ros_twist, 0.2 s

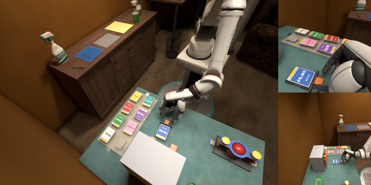R 589 74 40, 50 10 -86, 19 -98 0, 21, tips 21 37 177, 21 96 178, 9 62 106, -14 57 94, -31 55 84. Base. Camera 939 200 719, -46 -43 -78, -61 79 -7

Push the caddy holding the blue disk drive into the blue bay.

twist: {linear: {x: 0.019, y: 0.002, z: -0.064}, angular: {x: 0.00, y: 0.00, z: 0.00}}
gripper: {position: 0.021}
thumb: {thumb_x: 0.000, thumb_y: 0.000, thumb_z: 0.000}
index: {index_x: 0.000, index_y: 0.000, index_z: 0.000}
middle: {middle_x: 0.000, middle_y: 0.000, middle_z: 0.000}
ring: {ring_x: 0.000, ring_y: 0.000, ring_z: 0.000}
little: {little_x: 0.000, little_y: 0.000, little_z: 0.000}
cmd_vel: {linear: {x: 0.000, y: 0.000}, angular: {z: 0.00}}
